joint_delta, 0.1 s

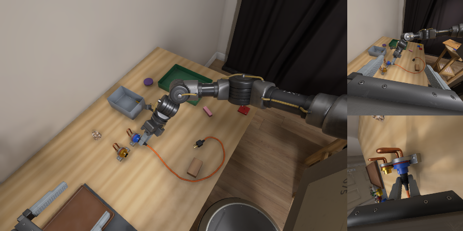R joints 65 15 -69 59 -52 2 -56, 670 -11 40, 22 69 -69, 2 -71 -70, 19. L joints 70 59 -41 99 -62 39 -119, 534 252 364, 14 -93 -33, -99 -12 -9, 110. Torso joints 763. Base. Camera 325 173 788, 35 -42 -84, -81 -59 -5

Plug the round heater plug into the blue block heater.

R511478492436522522474481 L505494492485495502490500
